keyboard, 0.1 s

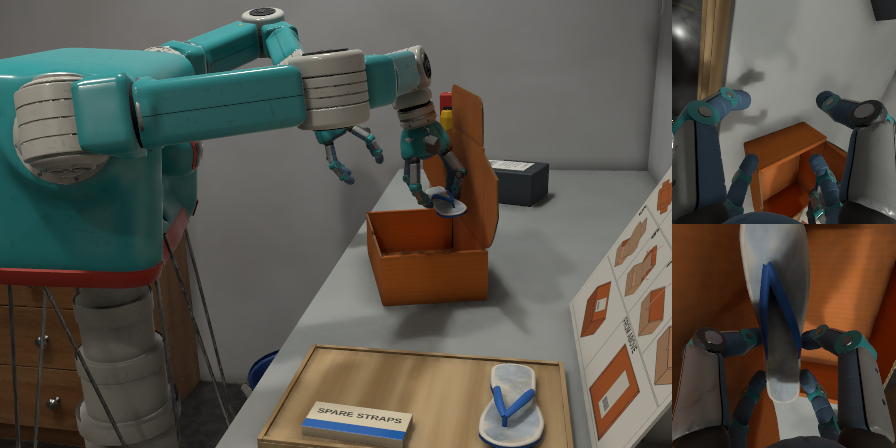R 157 316 1154, 24 97 0, -73 18 66, 46, tips 0 -32 121, 27 0 120, 0 28 121, -31 0 121. L 37 303 1357, 55 84 3, 54 -38 75, 79, tips 0 46 123, 47 0 123, 0 -47 123, -46 0 123. Base. Camera 447, -1 30 96, 100 4 0

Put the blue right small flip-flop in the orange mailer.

R> d3 f13 x15
